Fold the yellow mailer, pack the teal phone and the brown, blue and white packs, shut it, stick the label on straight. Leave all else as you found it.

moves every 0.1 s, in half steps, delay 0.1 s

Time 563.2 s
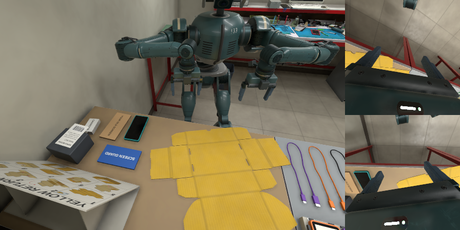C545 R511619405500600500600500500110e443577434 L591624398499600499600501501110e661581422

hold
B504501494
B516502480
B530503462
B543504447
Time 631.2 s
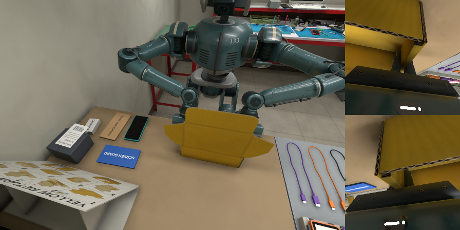C545 R505646351487587452597500474010e449579412 L562642336488586451597500475009e640577369

R502498500
R502492500
R502490498498500500500
L498506500
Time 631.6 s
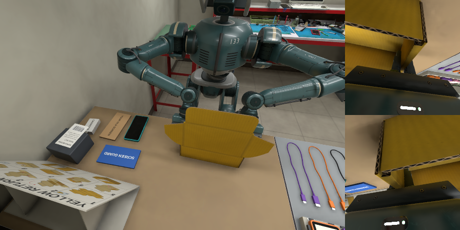C545 R505645351487587452597500474010e449579412 L561642336487586451597500475009e641577369

R502496498
hold
hold
R502500500498500498540 L498504500500500498521
R500500500498500498540 L498502498
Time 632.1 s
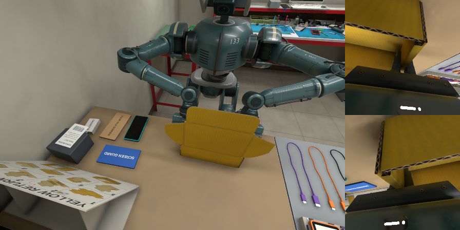C545 R505645351487587453597501474010e449578412 L561642336487586451597501475009e641577369

R498502500498500500540
R499496504500500500540 L498492502
R505454527500500500540 L504464520
R506410550500500500540 L511434535
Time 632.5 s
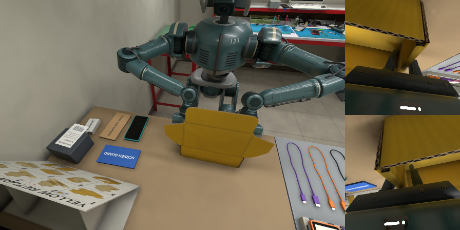C545 R505644351487587452597500474041e449578412 L561642336488587451597500475030e640577369

R478398563508500498540 L520416541504500499500
R441416562518498497500 L531418535510500498500
R402444554525498493500 L548432517519500494500
R381466547529498492500 L565448498527500493500
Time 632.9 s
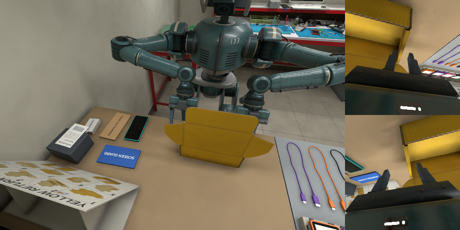C545 R501626363488589456597500475077e441569421 L565627343488588454597500475030e646570372

R370484543533498494500 L574460484533500492500
R368496542535498493500 L575468479533500492500
R366502542535498493500 L575470479533500490500e522490518
R370508542535498493500 L573470480533500490500e515488513
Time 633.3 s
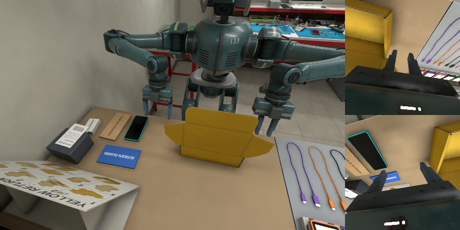C545 R476621372495597477597500477090e429570441 L580618341493596473597500475030e655568378

R391530535530498496500 L573468478533500492500e508490509
R418558528524498497500 L571472478531500492500
R454580517514498499500 L546484487521500494500
R483582505e498520500
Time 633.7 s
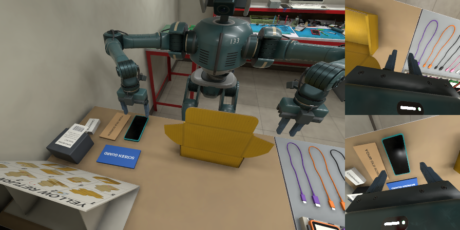C545 R453627379500600498598500479090e425574450 L595611337498600496597501475030e657566380

R496556501e500510498 L500500500
R500522500
hold
hold
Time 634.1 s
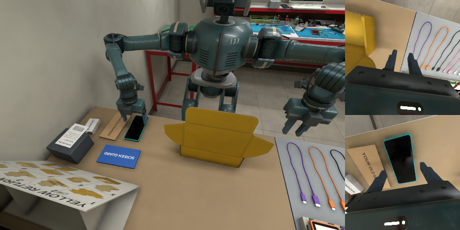C545 R451639380500600500598500479090e425576450 L597610337500600500597500474030e657565380

hold
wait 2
R500496500 L502500502
hold
hold
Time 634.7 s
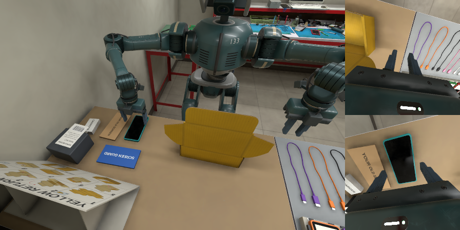C545 R451638380500600500598500479090e425576450 L597611337500600500597500475030e657566380

hold
R502522498
R501542496
R500548498
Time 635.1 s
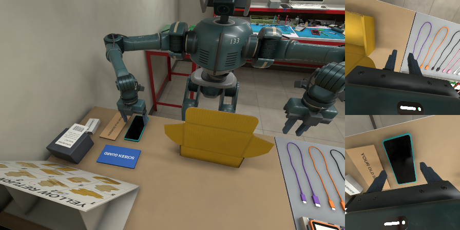C545 R451641380500600500598500479090e425577450 L597610337500600500597500475030e657566380

R500538500
R500530502
R500524500
hold
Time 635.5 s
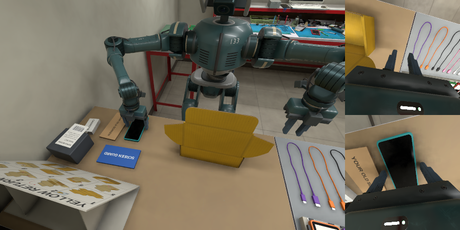C545 R451649380500600500598500479090e425579449 L597611337500600500597500475030e657566380

R500504500
hold
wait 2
R500500500500500500497
R500502500
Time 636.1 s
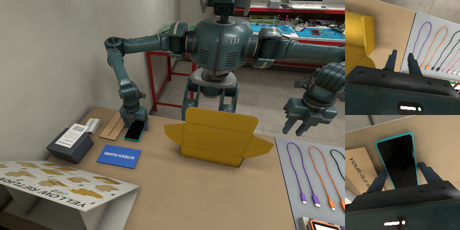C545 R451650380500600500598500479090e425580449 L597611337500600500597500475030e657566380

R500502500500500500497
hold
R498502500500500500497
hold
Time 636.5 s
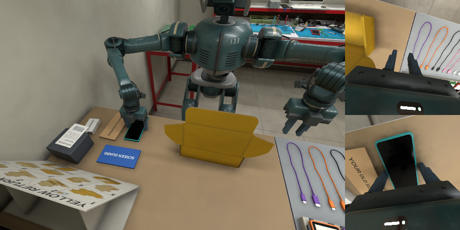C545 R451650380500600500598500479084e425580449 L597611337500600500597500475030e657566380

R498502500500500500497
hold
R500500500500500502497
hold
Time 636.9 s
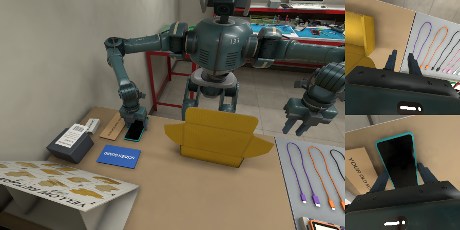C545 R451650380501600499598499479078e425580449 L597611337500600500597500475030e657566380

R500500500500500500497
hold
hold
hold
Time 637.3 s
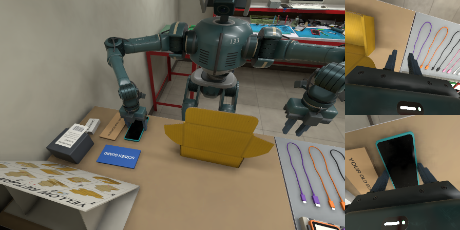C545 R451650380501600499598499479076e425580449 L597611337500600500597500475030e657566380

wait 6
R500448498
R502396498500504502500
R521374492500518502500e505458493
R540392488500536500500e510456480
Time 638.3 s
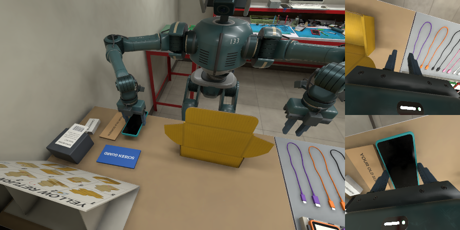C545 R451637380500600500597500476076e425577450 L597611337500600500597500475030e657566380

R557426481500552500500
R568458481500562500500
R573480480500564500500
R573486480500566500500
